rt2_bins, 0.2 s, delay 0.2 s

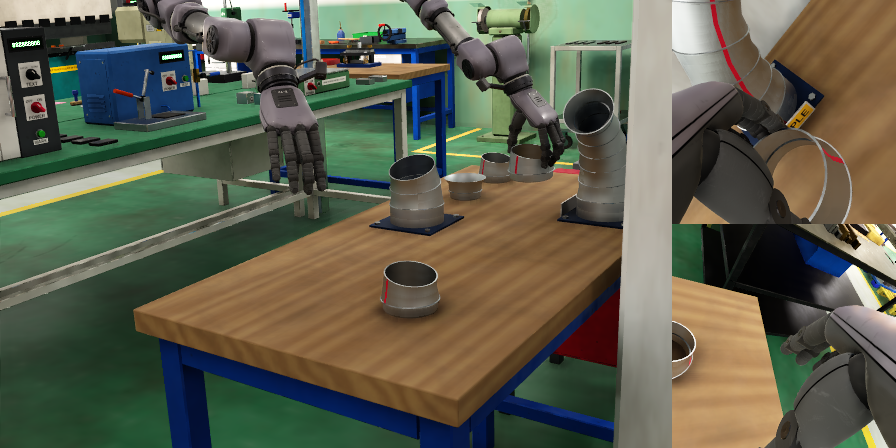R 622 0 215, 0 0 -100, 100 0 0, 96, tips 15 -12 123, 26 105 124, 5 106 125, -16 106 122, -40 102 103. L 255 606 118, -20 0 -98, -90 -39 19, 82, tips 14 1 125, 25 -95 126, 5 -98 126, -15 -93 121, -37 -91 108. Base. Camera 1798 -306 485, -92 28 -28, 30 95 -5

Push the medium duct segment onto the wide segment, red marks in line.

0 128 128 128 128 128 128 0 128 128 128 128 128 128 128 128 128 128 128 128 128 128 128 137 93 150 131 139 95 75 128 128 128 128 128 128 128 128 128 128 128 128 128 128 128 128 128 128
